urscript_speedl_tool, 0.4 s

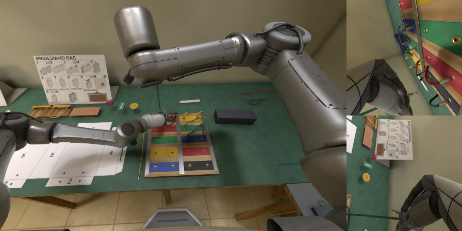R -81 270 450, 39 81 43, -75 1 66, 0, tips 18 42 123, 19 58 124, 7 49 68, -11 46 61. L -67 517 468, 3 36 93, -100 2 3, 0, tips 18 -43 122, 19 -60 124, 7 -47 77, -11 -44 69. Base. Head -2 49. Camera 628, 0 75 66, 100 0 0

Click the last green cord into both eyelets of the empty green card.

speedl(in_tool([0.000, 0.000, 0.000, 0.00, 0.00, 0.00]), a=5) # right
rq_move(255) # right
set_thumb([0.000, 0.000, 0.000]) # right
set_index([0.000, 0.000, 0.000]) # right
set_middle([0.000, 0.000, 0.000]) # right
set_ring([0.000, 0.000, 0.000]) # right
speedl(in_tool([0.000, 0.000, 0.000, 0.00, 0.00, 0.00]), a=5) # left
rq_move(255) # left
set_thumb([0.000, -0.004, -0.001]) # left
set_index([0.000, 0.000, 0.000]) # left
set_middle([0.000, 0.000, -0.007]) # left
set_ring([0.000, -0.001, -0.011]) # left
set_base([0.000, 0.000, 0.000])
set_head([0.00, 0.00])
